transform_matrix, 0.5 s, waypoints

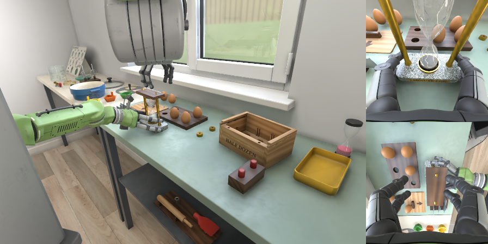R 543 -13 199, 0 -1 -100, -84 54 -1, 75, tips 18 -46 147, 18 45 147, -18 46 146, -18 -46 146. L 533 39 30, 77 -47 -42, -52 -85 0, 102, tips 18 64 149, 18 -55 151, -18 -72 146, -18 80 143. Base. Camera -190 -322 390, 87 25 -43, 26 -96 -4
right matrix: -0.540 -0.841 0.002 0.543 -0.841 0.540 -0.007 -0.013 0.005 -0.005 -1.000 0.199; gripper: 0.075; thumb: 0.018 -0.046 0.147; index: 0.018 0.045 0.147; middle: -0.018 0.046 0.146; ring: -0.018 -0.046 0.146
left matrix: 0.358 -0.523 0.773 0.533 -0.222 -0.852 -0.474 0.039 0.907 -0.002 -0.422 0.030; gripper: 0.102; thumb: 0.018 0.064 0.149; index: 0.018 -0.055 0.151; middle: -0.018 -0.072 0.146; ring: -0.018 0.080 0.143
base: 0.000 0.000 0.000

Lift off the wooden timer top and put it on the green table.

right matrix: -0.548 -0.836 0.001 0.540 -0.836 0.548 0.001 0.030 -0.001 0.000 -1.000 0.175; index: 0.018 0.046 0.147
left matrix: 0.358 -0.524 0.773 0.533 -0.220 -0.852 -0.476 0.040 0.907 0.001 -0.420 0.031; gripper: 0.087; thumb: 0.018 0.060 0.149; index: 0.018 -0.040 0.152; middle: -0.018 -0.049 0.151; ring: -0.018 0.047 0.152
